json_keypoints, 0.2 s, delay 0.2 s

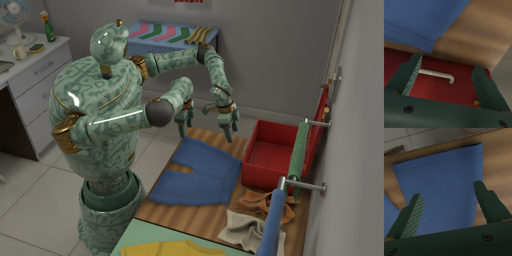R 368 138 107, 4 -1 -100, 2 100 -1, 69. L 570 154 117, 24 0 -97, 2 100 0, 69. Base. Camera 823 -947 1026, -29 74 -61, 94 34 -4
{"right": {"points": [363.6, 139.7, 226.5, 367.5, 93.8, 107.0, 369.4, 182.8, 106.1]}, "left": {"points": [540.6, 154.4, 233.5, 570.2, 198.5, 117.1, 568.8, 109.4, 117.1]}, "base": [0.0, 0.0, 0.000]}

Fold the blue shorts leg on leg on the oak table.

{"right": {"points": [362.1, 178.8, 195.0, 367.0, 136.5, 75.4, 368.0, 219.5, 74.9]}, "left": {"points": [546.3, 128.9, 188.3, 580.6, 170.2, 73.2, 578.7, 87.1, 72.8]}, "base": [0.2, -0.1, 0.000]}
